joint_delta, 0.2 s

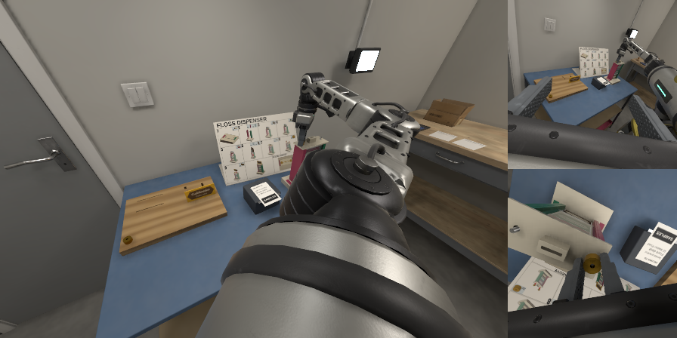R joints 103 113 -89 72 -99 101 139, 150 -710 243, 0 0 -100, 2 100 0, 24. L joints 41 55 6 102 -44 89 -32, 375 247 496, 7 -98 -16, -99 -8 7, 110. Torso joints 471. Base. Head -66 37. Camera 76 -80 558, 33 -73 -60, -91 -41 0

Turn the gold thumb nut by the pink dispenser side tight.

R523499495499487512758510 B500500500 E501500
